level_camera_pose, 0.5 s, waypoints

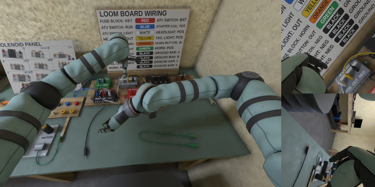R -118 399 210, -58 70 41, -58 0 -82, 60, tips 12 -10 103, 13 88 104, 6 36 62. L -81 372 501, -5 100 0, 4 0 -100, 60, tips 13 10 103, 13 -87 105, 5 -37 62. Base. Head -5 43. Camera 545, 1 75 67, 100 -1 0
R471600303442570541442500418060t500500500i500500500m500500500 L480593375495600500504500400060t500500500i500500500m500500500 B500500500 E500500

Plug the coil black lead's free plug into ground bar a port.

R470600303442570541442500418035t501516502i500478501 L472597358497600500469499405035t500486494i500523487m500500499
